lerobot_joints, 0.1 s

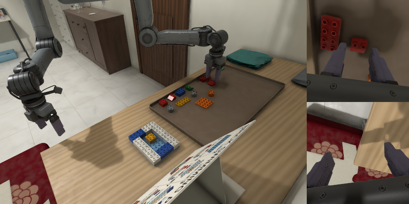R joints 9 -2 -6 87 -10 -97 46, 483 -180 78, 0 0 -100, 50 87 -1, 94. L joints 3 -3 76 96 -40 -95 -91, 199 580 52, 0 0 -100, 82 57 0, 44. Torso joints 522. Base. Camera 1018 210 560, -79 3 -61, 10 99 -7
{"right_j1.pos": 9.4, "right_j2.pos": -2.1, "right_j3.pos": -5.8, "right_j4.pos": 87.1, "right_j5.pos": -10.4, "right_j6.pos": -97.1, "right_j7.pos": 46.4, "right_grip.pos": 100, "left_j1.pos": 2.8, "left_j2.pos": -2.8, "left_j3.pos": 75.6, "left_j4.pos": 95.9, "left_j5.pos": -40.3, "left_j6.pos": -95.4, "left_j7.pos": -90.9, "left_grip.pos": 47, "t1.pos": 521.7, "forward.pos": 0.0, "left.pos": 0.0, "turn_left.pos": 0.0}

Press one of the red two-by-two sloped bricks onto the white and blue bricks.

{"right_j1.pos": 9.4, "right_j2.pos": -2.1, "right_j3.pos": -5.8, "right_j4.pos": 87.1, "right_j5.pos": -10.4, "right_j6.pos": -97.1, "right_j7.pos": 46.4, "right_grip.pos": 100, "left_j1.pos": 1.9, "left_j2.pos": -2.4, "left_j3.pos": 74.5, "left_j4.pos": 94.6, "left_j5.pos": -39.9, "left_j6.pos": -93.9, "left_j7.pos": -90.0, "left_grip.pos": 47, "t1.pos": 521.7, "forward.pos": 0.0, "left.pos": 0.0, "turn_left.pos": 0.0}
